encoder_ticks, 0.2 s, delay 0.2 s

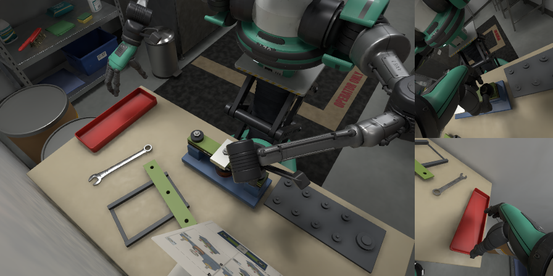R joints 87 102 -80 139 -118 64 -125, 404 -341 956, 0 2 -100, 98 -19 -1, 96, tips 15 -12 123, 21 106 124, 4 106 125, -13 107 122, -28 104 102. L joints 108 39 -104 84 129 -104 -122, 444 174 956, 0 1 -100, 98 21 0, 16, tips 17 -25 106, 17 -69 108, 7 -44 74, -10 -40 66, -21 -39 59. Torso joints 233. Base. Camera 772 282 1542, -46 -38 -80, -60 80 -3
3043,3207,1136,3627,708,2779,631,96,15,-12,123,21,106,124,4,106,125,-13,107,122,-28,104,102,3279,2491,860,3002,3518,861,655,16,17,-25,106,17,-69,108,7,-44,74,-10,-40,66,-21,-39,59,233,0,0,2048

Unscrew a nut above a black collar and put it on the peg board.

3043,3207,1136,3627,708,2779,631,96,15,-12,123,21,106,124,4,106,125,-13,107,122,-28,104,102,3278,2489,861,2999,3520,863,661,7,17,-29,106,18,-60,108,7,-44,74,-10,-40,66,-21,-39,59,233,0,0,2048
